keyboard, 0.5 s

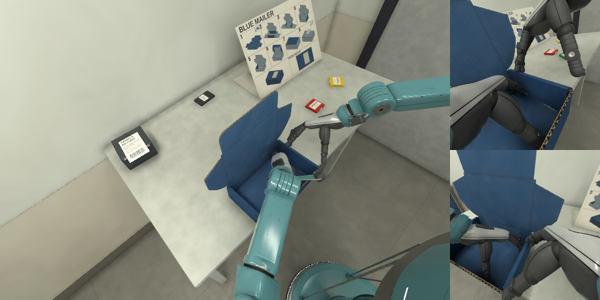R 196 575 379, -31 81 -50, -71 15 68, 96, tips 15 -12 123, 21 108 123, 5 107 125. L 151 647 347, 40 91 12, 27 0 -96, 96, tips 15 12 123, 20 -106 123, 4 -106 125. Base. Camera 675, -8 82 57, 100 10 0

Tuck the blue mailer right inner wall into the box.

R> d1 f16 index 0 -2 0 middle -1 0 0 L> d1 r1 w1 index 1 6 2
